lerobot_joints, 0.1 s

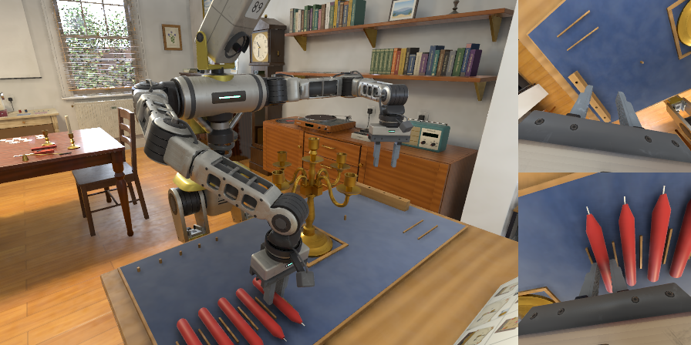R joints 81 13 -109 44 -76 78 27, 546 -151 858, -17 -1 -99, 5 -100 0, 19. L joints 98 71 -98 101 -88 88 -13, 425 377 1014, 0 0 -100, -67 -75 0, 43. Torso joints 463. Base. Camera 941 -453 1316, -78 52 -35, 56 83 -1
{"right_j1.pos": 80.9, "right_j2.pos": 13.0, "right_j3.pos": -108.9, "right_j4.pos": 44.1, "right_j5.pos": -76.4, "right_j6.pos": 78.0, "right_j7.pos": 26.8, "right_grip.pos": 18, "left_j1.pos": 97.7, "left_j2.pos": 71.5, "left_j3.pos": -98.4, "left_j4.pos": 100.6, "left_j5.pos": -87.9, "left_j6.pos": 88.5, "left_j7.pos": -12.7, "left_grip.pos": 39, "t1.pos": 463.1, "forward.pos": 0.0, "left.pos": 0.0, "turn_left.pos": 0.0}

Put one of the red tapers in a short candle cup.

{"right_j1.pos": 86.5, "right_j2.pos": 17.5, "right_j3.pos": -109.1, "right_j4.pos": 56.3, "right_j5.pos": -78.5, "right_j6.pos": 76.3, "right_j7.pos": 33.4, "right_grip.pos": 15, "left_j1.pos": 97.7, "left_j2.pos": 71.5, "left_j3.pos": -98.4, "left_j4.pos": 100.7, "left_j5.pos": -87.9, "left_j6.pos": 88.5, "left_j7.pos": -12.7, "left_grip.pos": 39, "t1.pos": 463.2, "forward.pos": 0.0, "left.pos": 0.0, "turn_left.pos": 0.0}
